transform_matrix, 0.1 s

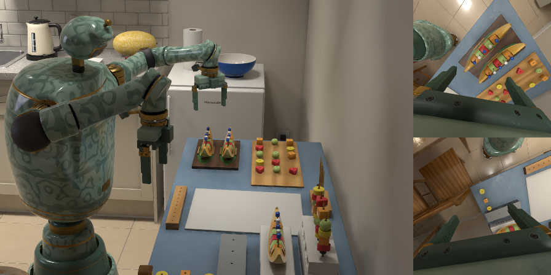R 454 -344 1130, 0 0 -100, 0 100 0, 110. L 379 491 1024, 2 -2 -100, 75 66 0, 110. Base. Camera 901 -1559 1721, -23 90 -37, 97 25 1
right matrix: -1.000 -0.001 0.002 0.454 -0.001 1.000 -0.001 -0.344 -0.002 -0.001 -1.000 1.130; gripper: 0.110
left matrix: -0.662 0.749 0.019 0.379 0.749 0.662 -0.016 0.491 -0.024 0.003 -1.000 1.024; gripper: 0.110
base: 0.000 0.000 0.000

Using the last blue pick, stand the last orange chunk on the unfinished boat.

left matrix: -0.662 0.749 0.015 0.379 0.749 0.663 -0.013 0.491 -0.020 0.002 -1.000 1.017
